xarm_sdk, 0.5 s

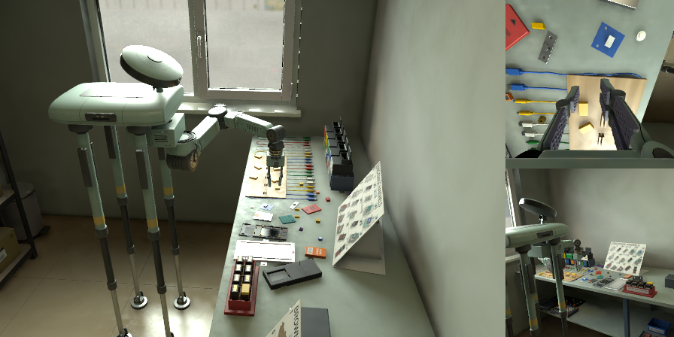R 634 119 860, 0 -1 -100, -100 -3 0, 35. Base. Camera 639 -1602 1809, -6 89 -46, 100 6 0
arm.set_servo_cartesian([633.7, 118.7, 859.7, 179.9, -0.4, -88.1])
arm.set_gripper_position(248)
base.move(0.0, 0.0, 0.0)

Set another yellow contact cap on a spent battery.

arm.set_servo_cartesian([645.9, 217.6, 835.4, 180.1, 0.0, -87.6])
base.move(0.1, -0.1, 0.0)
